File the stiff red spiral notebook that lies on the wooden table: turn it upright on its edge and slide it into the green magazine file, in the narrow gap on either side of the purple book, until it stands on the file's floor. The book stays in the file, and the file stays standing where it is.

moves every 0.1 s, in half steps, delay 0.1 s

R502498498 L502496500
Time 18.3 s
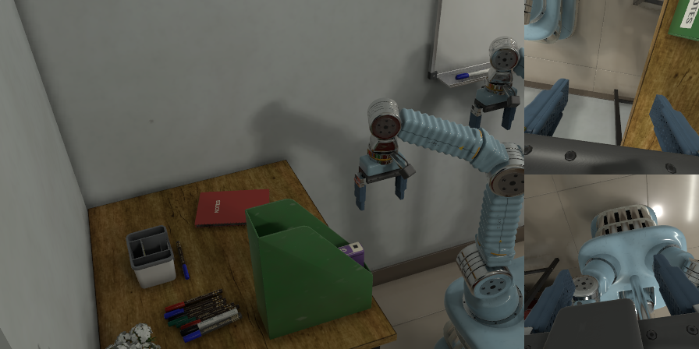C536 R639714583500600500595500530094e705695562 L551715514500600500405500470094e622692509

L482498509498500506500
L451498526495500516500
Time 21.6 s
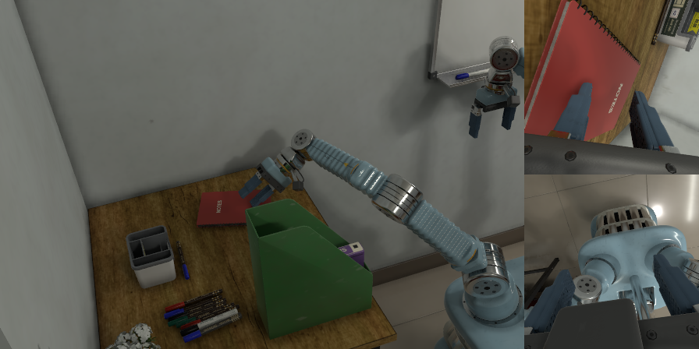C536 R639714583500600500595500530094e705695562 L468745561422555470449416480045e565715518

L588506492e553456471
L598506491
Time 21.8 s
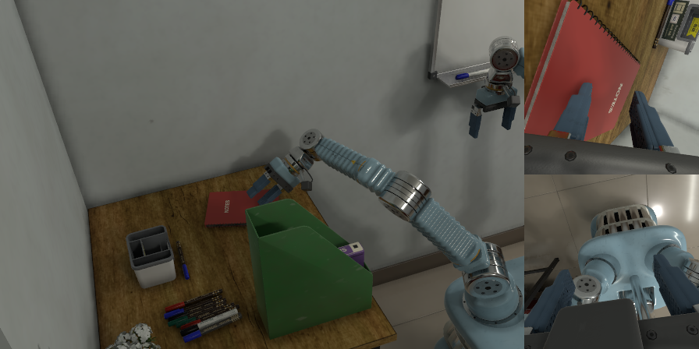C536 R639714583500600499595500530094e705695562 L475745561422554470449416480045e570711515

L600506491
L604506489
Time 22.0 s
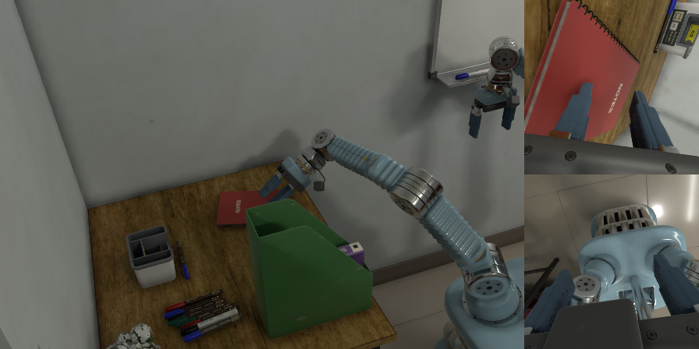C536 R639714583500600499595500530094e705695562 L484745560421554470450416480044e576706513

L602506489
L592506490
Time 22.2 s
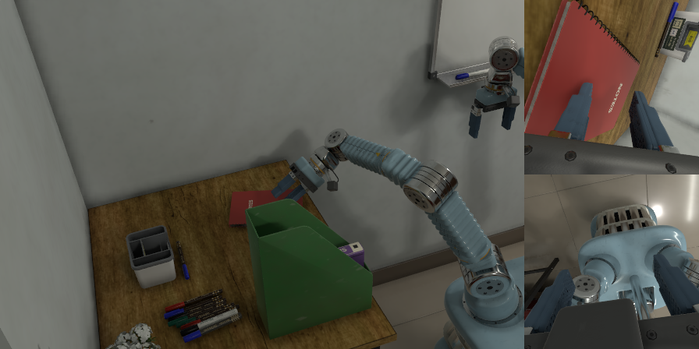C536 R639714583500600499595500530094e705695562 L493745559421554470450416480045e584701512

L578502494
L558484505498502502500
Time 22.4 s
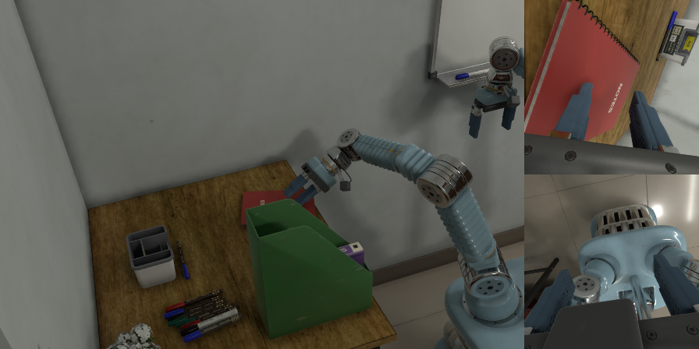C536 R639714583500600499595500530094e705695562 L500745559421554470450416480045e591698511

L549468522494506510500
L558460549495514516500
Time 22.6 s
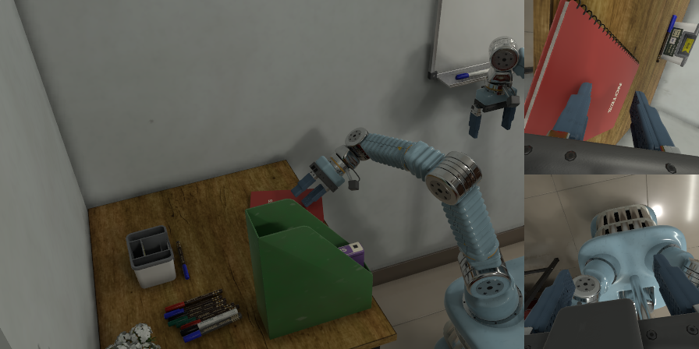C536 R639714583500600499595500530094e705695562 L505743560420552470452414482046e594697511

L576468570493516518500
L584482576491510526500
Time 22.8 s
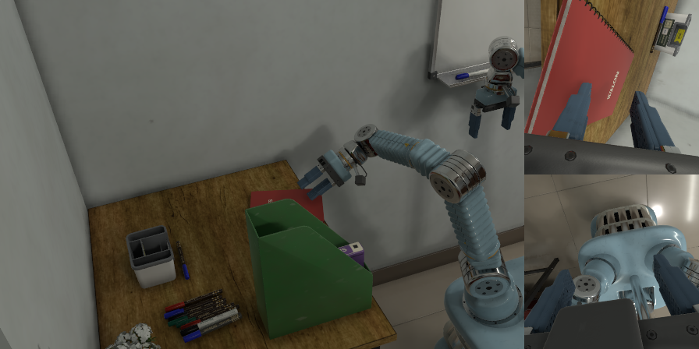C536 R639714583500600500595500530094e705695562 L511740566415546474456411486046e596696511

L577490568490498533500
L565496555488488539500e380558548
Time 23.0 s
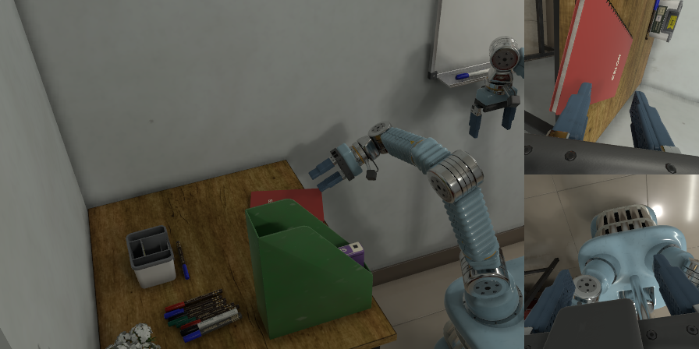C536 R639714583500600500595500530094e705695562 L519739573411537473465407490046e590699513

L554502543488484539500e385566570
L540522530488484535500e420556576
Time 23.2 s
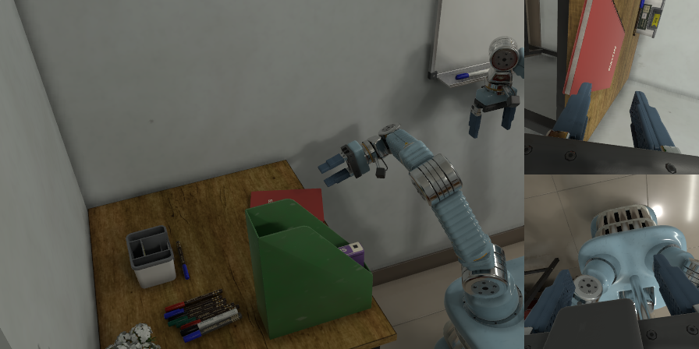C536 R639714583500600500595500530094e705695562 L524740577409525468476403492046e579705519

L529538519489486529500e468532578
L519550511489486527500e504514580
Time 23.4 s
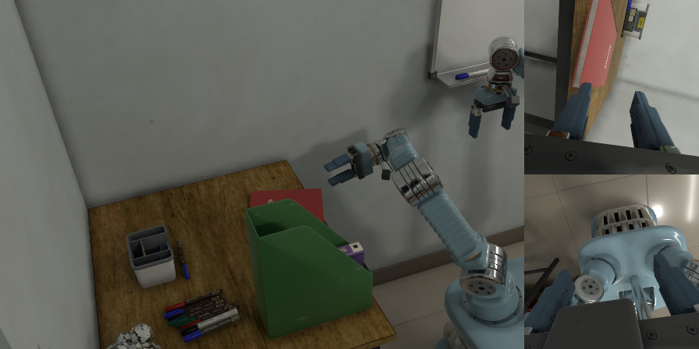C536 R639714583500600500595500530094e705695562 L526743580408515463486401495046e575708526

L514556507491488524500e524506581
L510556504491490520500e526506577
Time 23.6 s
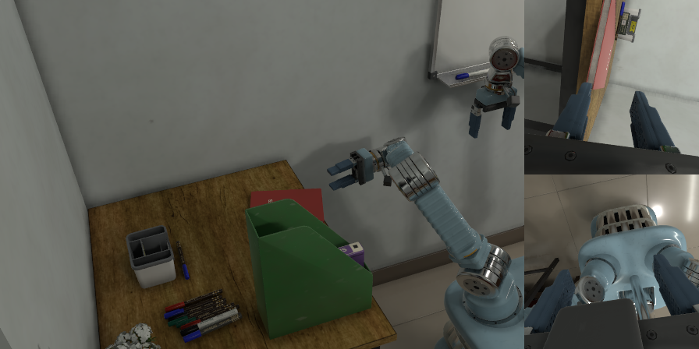C536 R639714583500600500595500530094e705695562 L528748581409506459495400498046e576709533

L506536500495494512500e517506551
Le507502524
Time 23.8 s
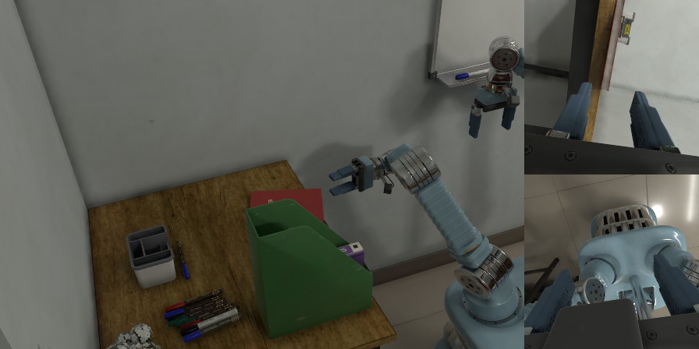C536 R639714583500600500595500530094e705695562 L528753581410500457500400500046e578709539

L502500498500498500500
hold
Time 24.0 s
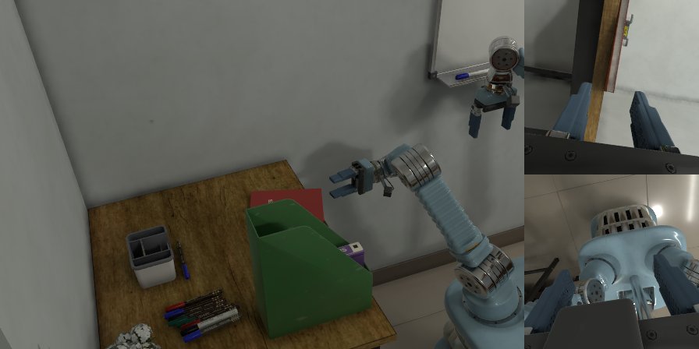C536 R639714583500600500595500530094e705695562 L528753581410500456500400500046e579709540

hold
L480496493500496500500e502502502
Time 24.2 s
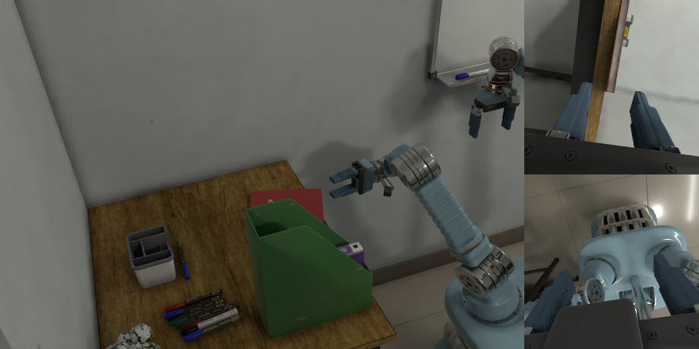C536 R639714583500600500595500530094e705695562 L528754581410500456500400500046e579709540

L445496483500488500500e504502508
L429496475500484500500e502504508
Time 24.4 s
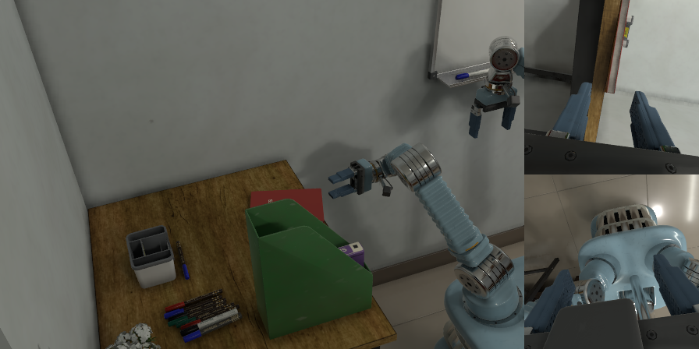C536 R639714583500600500595500530094e705695562 L524754580412500453500400500046e579709540

L441496473500486500500
L467496480500492500500
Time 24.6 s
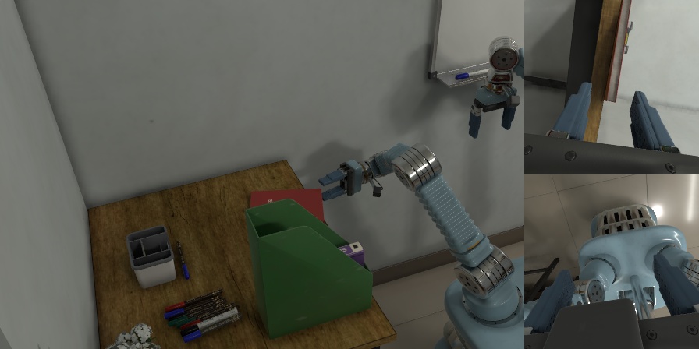C536 R639714583500600500595500530094e705696562 L518754577414500449500400500046e579710541

L485496487
hold
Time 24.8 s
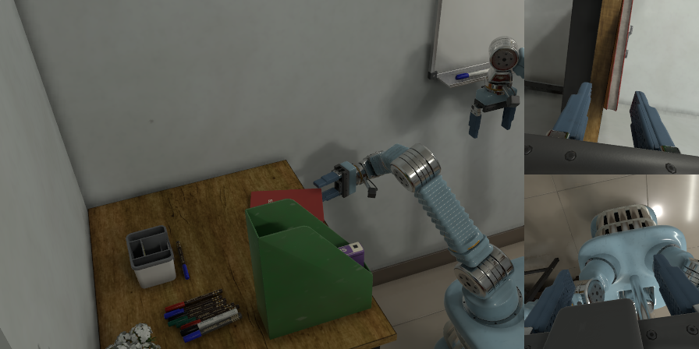C536 R639714583500600500595500530094e705696562 L516753576415500447500400500046e578710540

L502496498500500500460
L502496500500500500460
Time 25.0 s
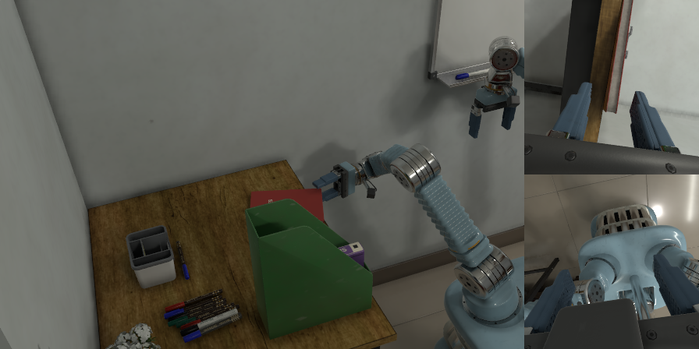C536 R639714583500600500595500530094e705696562 L516753576415500447500400500042e578710540

L502496500500500500460
L502496500500500502472
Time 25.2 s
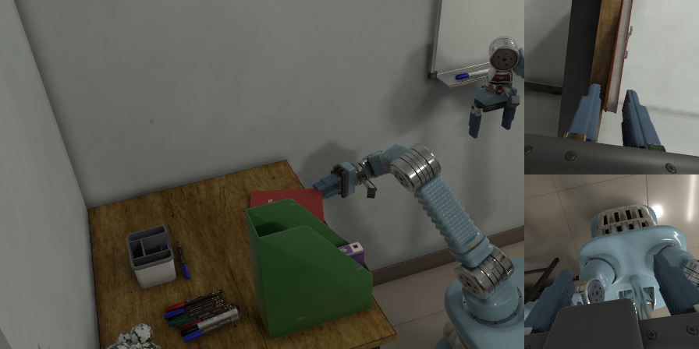C536 R639714583500600500595500530094e705696562 L516753576415500447500400500014e578710540

hold
hold
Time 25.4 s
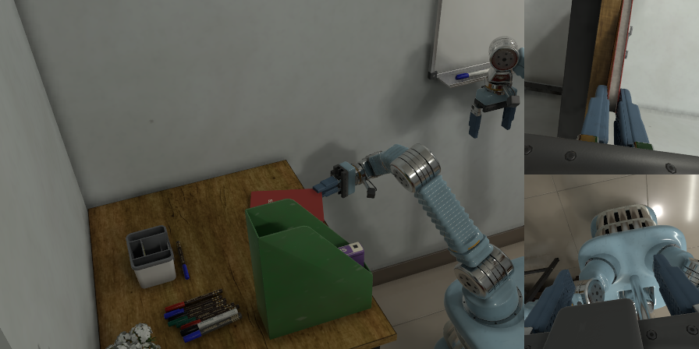C536 R639714583500600500595500530094e705696562 L516753576415500447500400500013e578710540

L502496498500500500500
L500488498
L500472498
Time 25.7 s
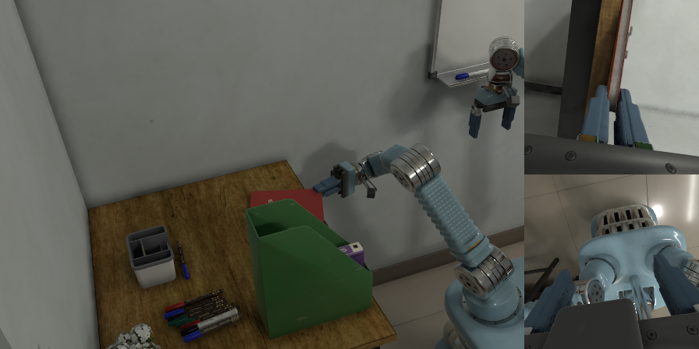C536 R639714583500600499595500530094e705696562 L516753576415500447500400500013e579710540

L500450496498504496500
L502432494492510492500
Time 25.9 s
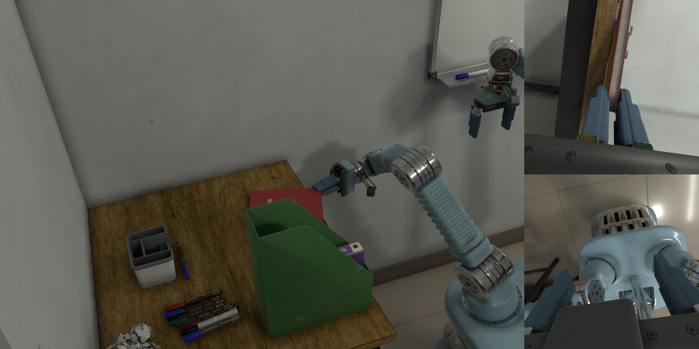C536 R639714583500600499595500530094e705696562 L515750576415502448498400500013e580708538

L506420490485516487500
L509414486479522481500
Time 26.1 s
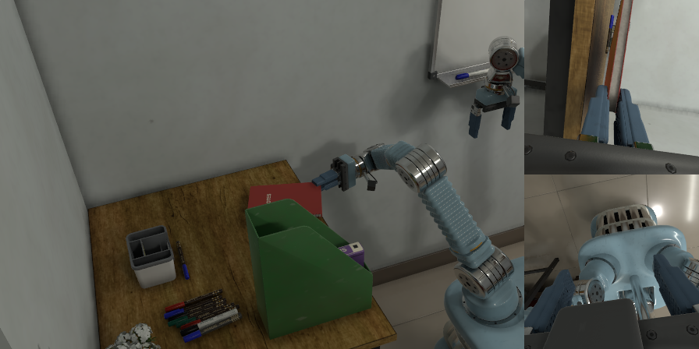C536 R639714583500600499595500530094e705696562 L515744575412504452493400504013e582705533

L517410481477524479500
L525410477475526477500
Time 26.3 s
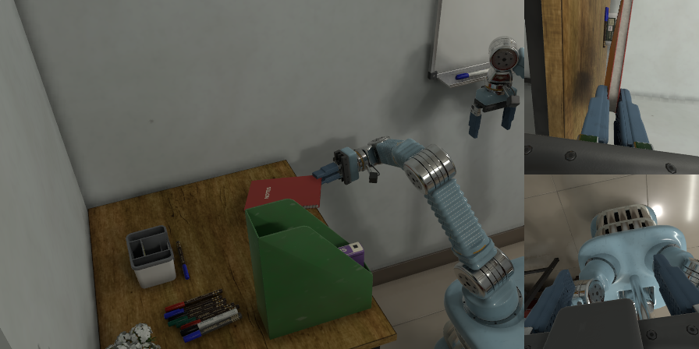C536 R639714583500600499595500530094e705696562 L516736573409509459485402512013e586701524

L531414472475524479500
L536418468473524479500
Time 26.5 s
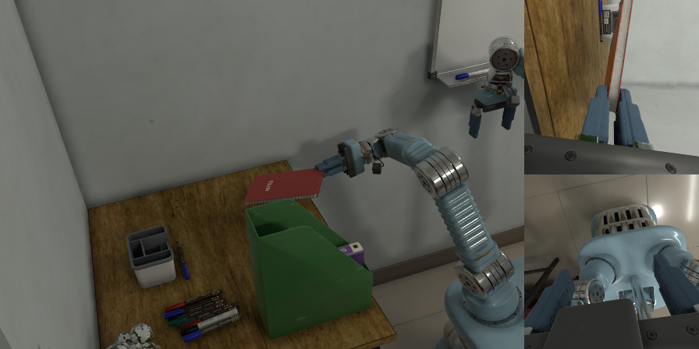C536 R639714583500600499595500530094e705696562 L519728571407514466479404520013e591698516

L540422464473524481500
L546426462471524481500
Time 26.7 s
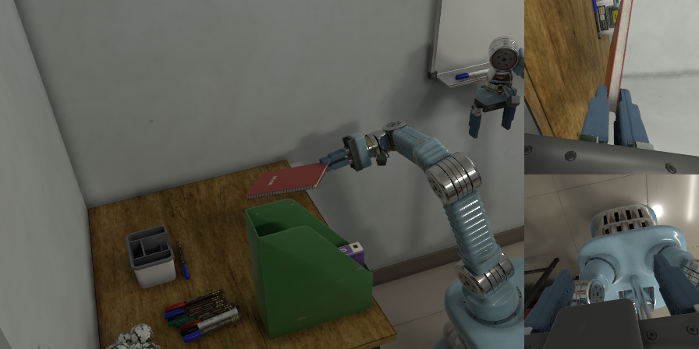C536 R639714583500600499595500530094e705696562 L523721568406518473474408530013e595697507

L550428456471524481500
L554430453469524481500
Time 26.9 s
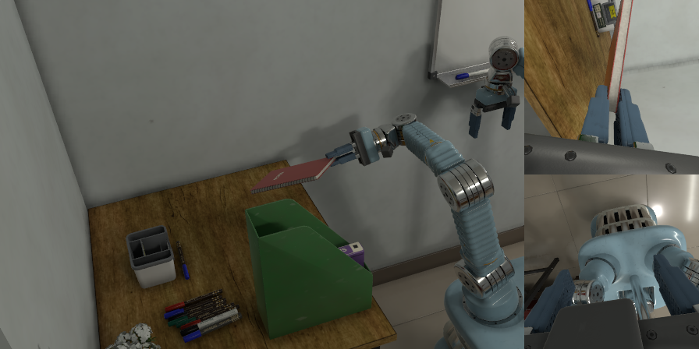C536 R639714583500600499595500530094e705696562 L527715564405523478470414541013e599697499

L558430449469524481500
L559434447469522481500
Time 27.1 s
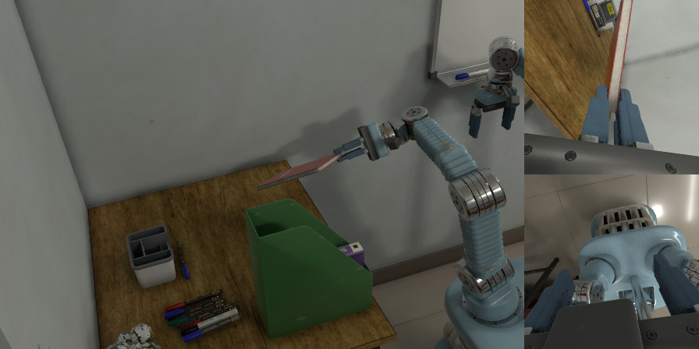C536 R639714583500600499595500530094e705696562 L532709560405528484467421551013e603698491

L563436443469520481500
L565438439467520484500
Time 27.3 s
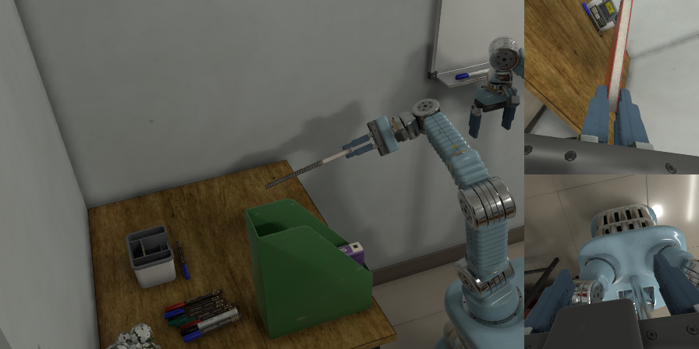C536 R639714583500600499595500530094e705696562 L538704555407534488466429561013e606699485

L569440435465520484500
L571440428465518482500
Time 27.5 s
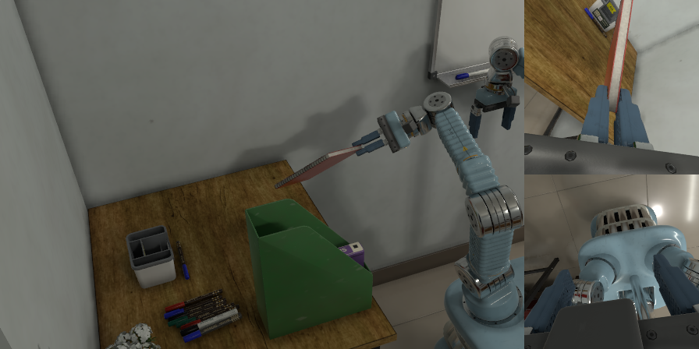C536 R639714583500600499595500530094e705696562 L544698549408539490466438571013e608700479

L574444424465516482500e532510462
L574444418465514480500e557506469
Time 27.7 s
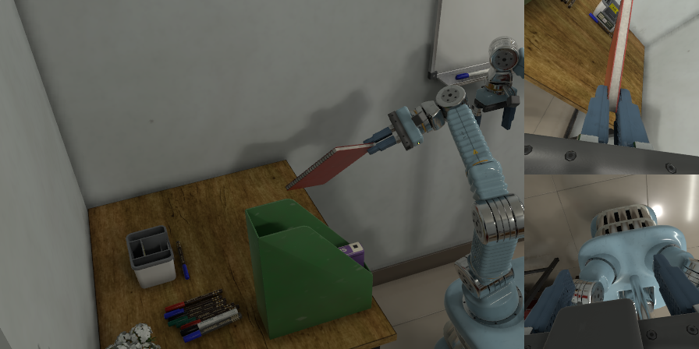C536 R639714583500600499595500530094e705696562 L550694542411545490466449579013e610702476

L578446412465514480500e579502474
L578448410465512480500e589502484
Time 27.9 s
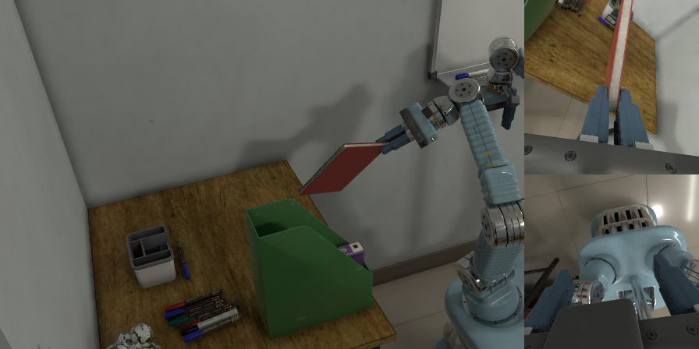C536 R639714583500600499595500530094e705695562 L557689534414551489466461585013e616702473

L577452404467510480500e594504491
L577454398467508478500e596504501
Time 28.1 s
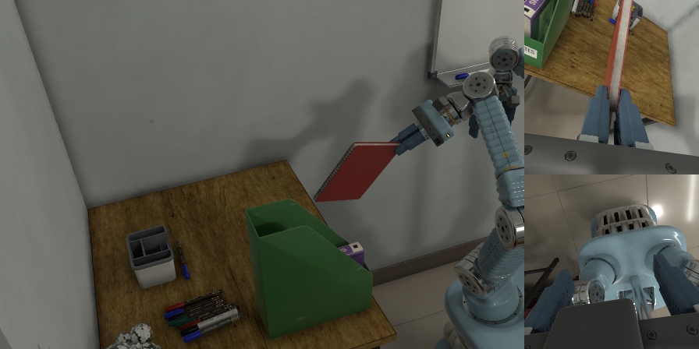C536 R639714583500600499595500530094e705695562 L564685525418556487467473590013e625702472

L573458394469508475500e595504509
L567460397471506477500e589504516
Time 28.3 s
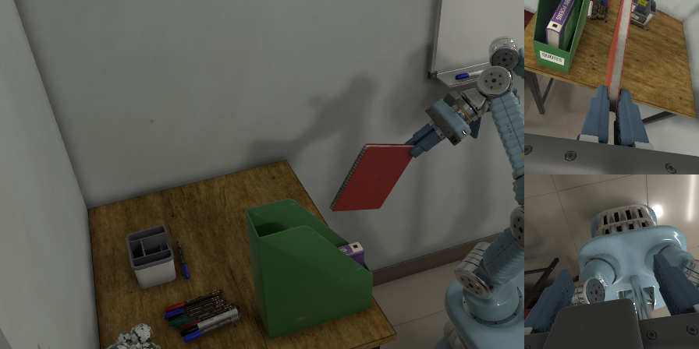C536 R639714583500600500595500530094e705695562 L571681516423562483468485593013e633703473

L553468405477506483500e577506518
L540474418483504489500e567506519
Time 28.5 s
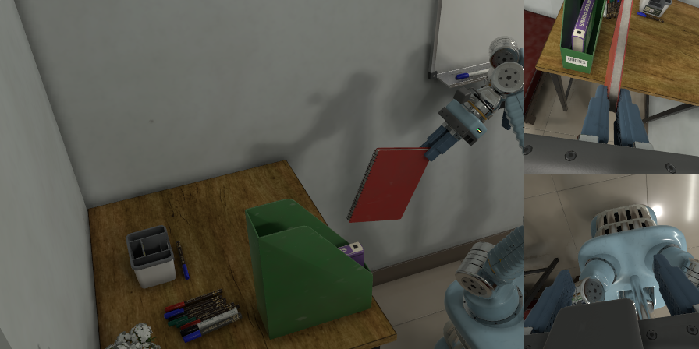C536 R639714583500600500595500530094e705695562 L577679507427566480469495595013e640703474

L525482443490502494500e547506516
L513488471e526502509
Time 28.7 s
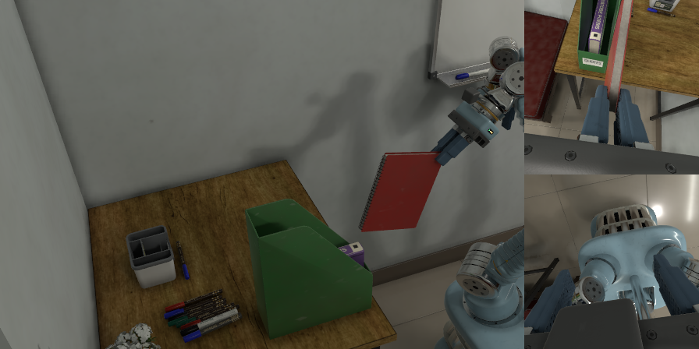C536 R639714582500600500595500530094e705695562 L580677500429568479470499595013e645704476

Le508500504
hold
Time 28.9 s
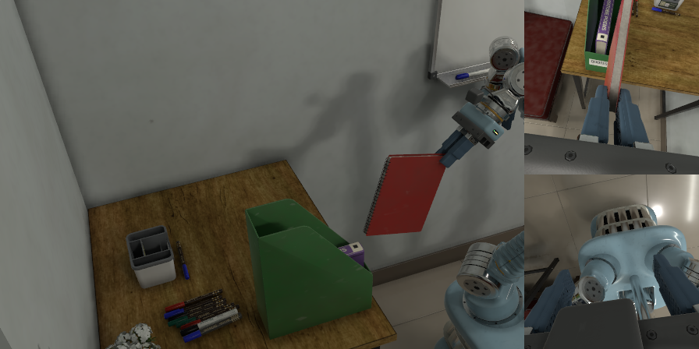C536 R639714583500600500595500530094e705695562 L580677499430567478470500595013e646704476

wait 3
L502494498
L502492498
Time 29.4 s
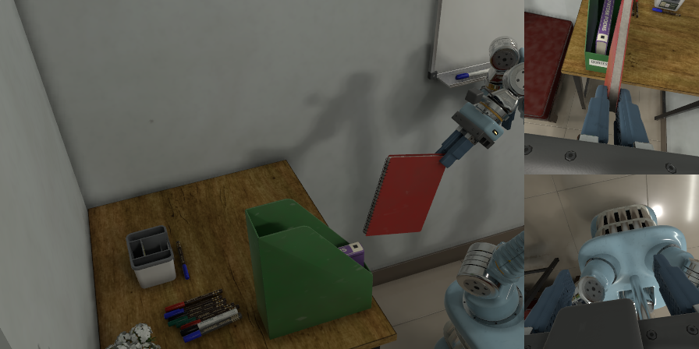C536 R639714583500600500595500530094e705695562 L580677499430567478470500595013e646704476

hold
hold
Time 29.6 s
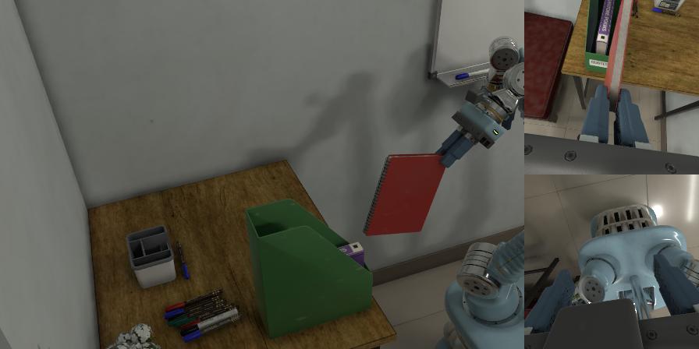C536 R639714583500600500595500530094e705695562 L580677499430567478470500595013e646704477

hold
L476494491e506496510
L447492483e505490524
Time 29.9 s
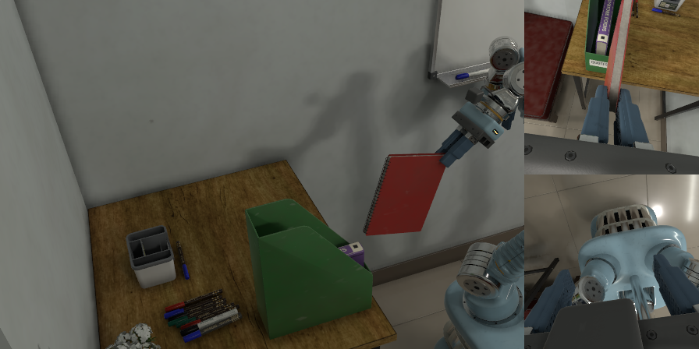C536 R639714583500600500595500530094e705695562 L580677499429567478470500595013e646703477

L421490472e493484528
L410490468498500502500e471482517
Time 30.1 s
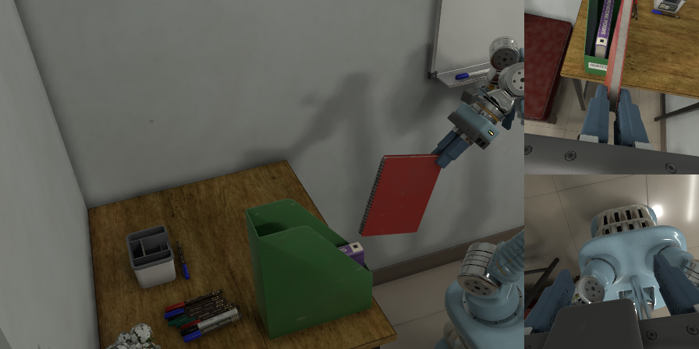C536 R639714583500600500595500530094e705696562 L574676497430568478470500595013e646702480

L402490469e452482508
L400490469e442484505
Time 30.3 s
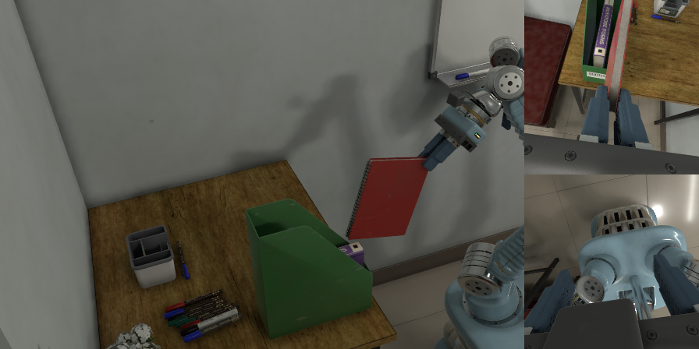C536 R639714583500600500595500530094e705695562 L565676494430568478470500595013e642701480

L400490469e438484509
L402488467e434486509
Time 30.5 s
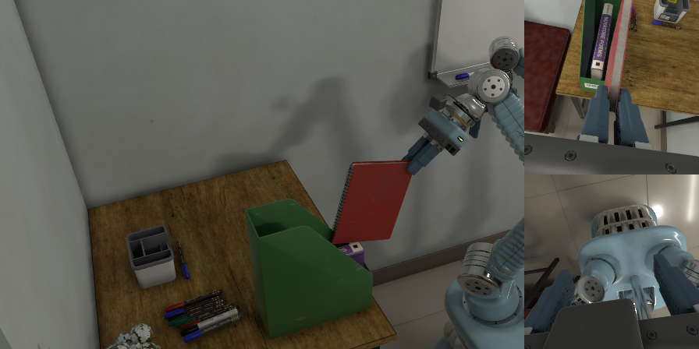C536 R639714583500600500595500530094e705696562 L556675492430568478470500595013e636699481

L408492468e436486509
L415500472500500500500
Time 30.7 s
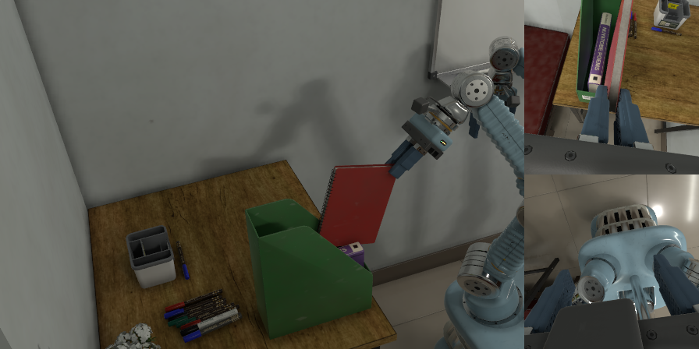C536 R639714583500600500595500530094e705696562 L546675489430568478470500595013e630698482

L425518478502500498500
L435536479502500494500
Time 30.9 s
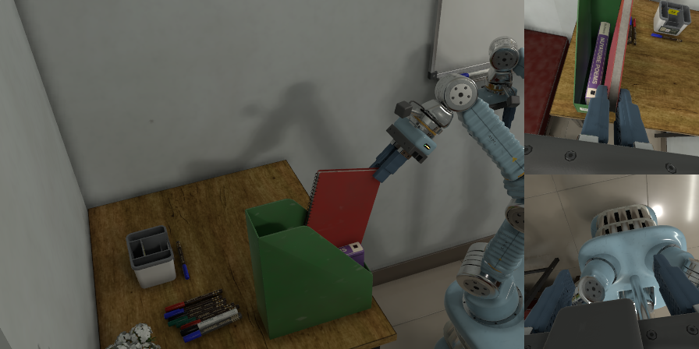C536 R639714583500600500595500530094e705695562 L539675486430568478470500595013e625698482

L451556484504500490500
L465568488503500486500
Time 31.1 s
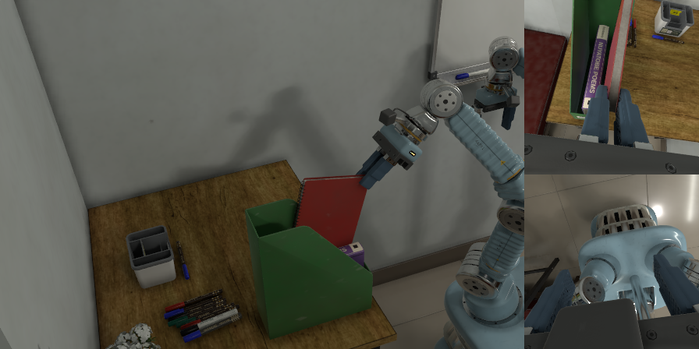C536 R639714583500600499595500530094e705695562 L532680484432571479470500595013e623698482

L476578491505500484500
L480578493505500484500
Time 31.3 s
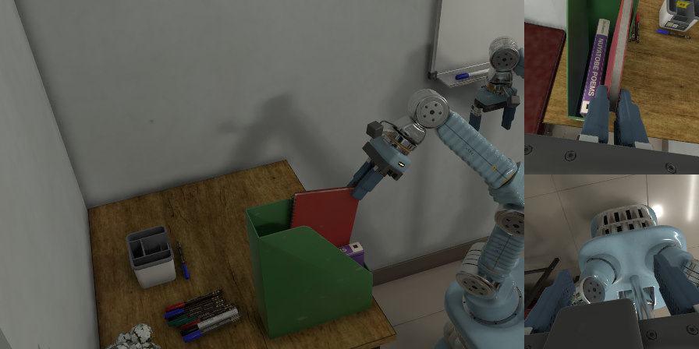C536 R639714583500600499595500530094e705695562 L529687483436575480470500595013e622699480

L484572493505500486500
L486564495503500486500
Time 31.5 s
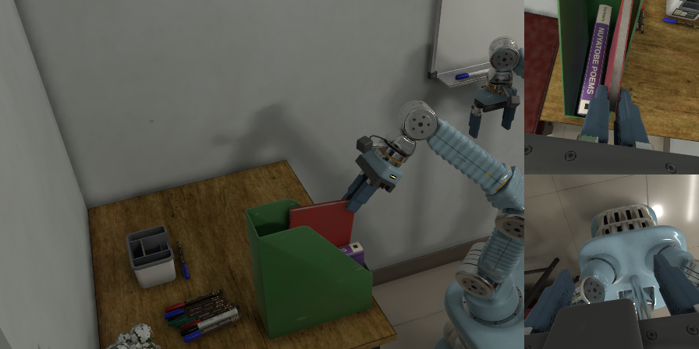C536 R639714583500600499595500530094e705695562 L527695483441579482470500596013e622699478

L490550494502500490500
L492538496502500492500
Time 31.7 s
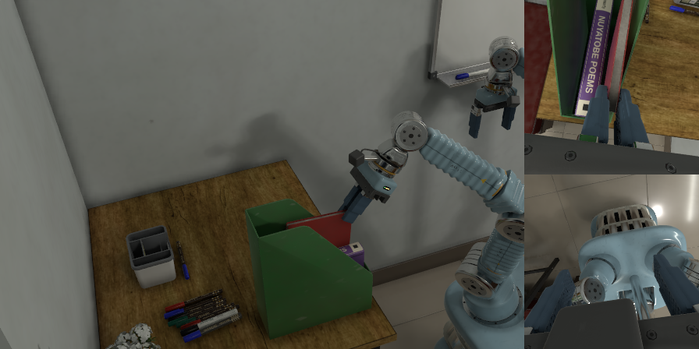C536 R639714582500600500595500530094e705695562 L525701482445582483470500596013e621700477

L496520498
L500504498
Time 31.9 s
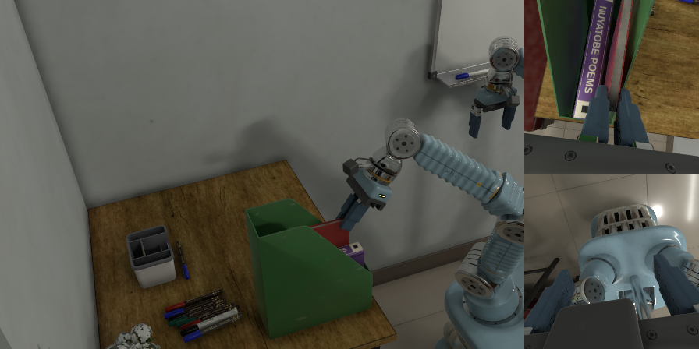C536 R639714583500600500595500530094e705695562 L525705482447583484470500596013e621700477

hold
hold
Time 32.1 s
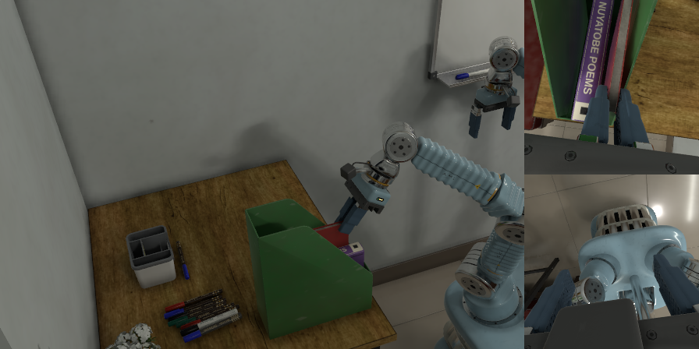C536 R639714583500600500595500530094e705695562 L524706482447583484470500596013e621700477

hold
hold
L502500500
